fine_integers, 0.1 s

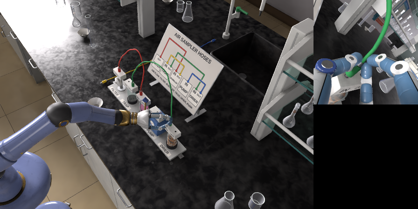R 800 167 1016, 98 -21 -4, -20 -95 25, 7, tips 0 -15 148, 8 6 147, -7 6 147. Base. Camera 587 -695 2152, 12 64 -76, 98 -18 0
80005,16749,101596,20587,416,19261,656,0,-1466,14765,782,644,14748,-714,556,14692,0,0,0

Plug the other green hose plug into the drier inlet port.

80008,16727,101604,20581,417,19261,0,0,-366,14365,656,367,14658,-714,256,14592,1,-3,-1
